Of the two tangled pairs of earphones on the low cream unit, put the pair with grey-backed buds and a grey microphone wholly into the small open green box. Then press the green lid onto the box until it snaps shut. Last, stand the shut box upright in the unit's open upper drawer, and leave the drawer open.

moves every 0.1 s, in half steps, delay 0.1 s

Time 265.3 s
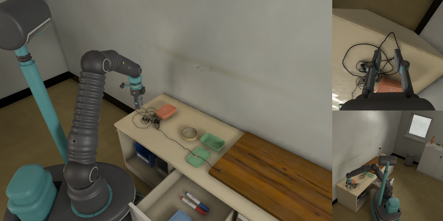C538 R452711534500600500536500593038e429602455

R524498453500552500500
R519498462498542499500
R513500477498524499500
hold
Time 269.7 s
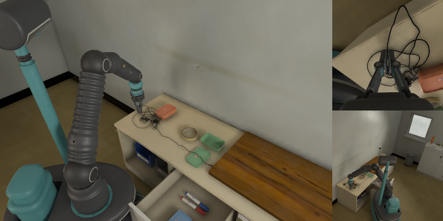C538 R452716530500600500594500535001e430602454

R480500523500520500500
R502500497502520501500
R493498510502520501500
R471498538500520500500
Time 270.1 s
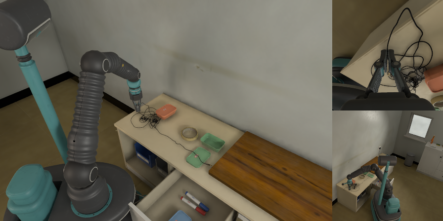C538 R450716533500600500598500520001e429603456

R470498535
R489500514500504500500
hold
hold
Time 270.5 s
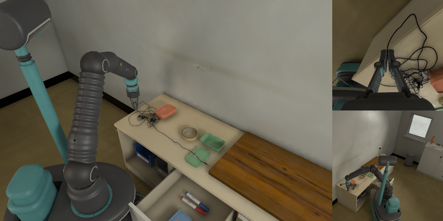C538 R445716539500600500599500513001e427605460

hold
hold
hold
hold
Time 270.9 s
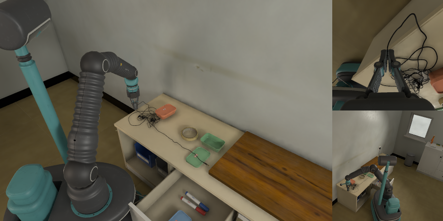C538 R445716539500600500599500513001e427605460

hold
hold
hold
hold
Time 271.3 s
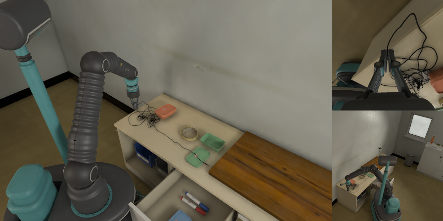C538 R445716539500600500599500513001e427605460

hold
hold
hold
hold
R499478484500484500500
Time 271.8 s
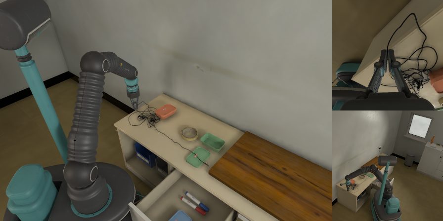C538 R445716539500600500599500513001e427605460

R499458469500464500500
R500442454500450500500
R503442447500446500500
R507446448500450500500
